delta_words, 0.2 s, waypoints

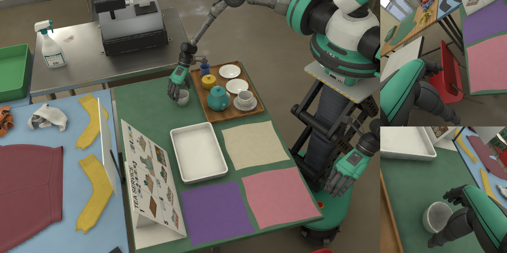R -130 1216 1359, 1 100 0, -59 0 -80, 92, tips 15 -7 125, 21 100 126, 4 100 125, -12 100 122, -27 99 105. L 426 1068 709, 0 100 -1, 81 0 58, 96, tips 15 12 123, 21 -106 124, 4 -106 125, -13 -107 122, -28 -104 102. Base. Camera 1282, -5 73 68, 100 7 0

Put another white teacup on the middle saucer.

R right 0 close 9t500507500i500493500m500492500r500492500l500493503 L right 0 B500500500
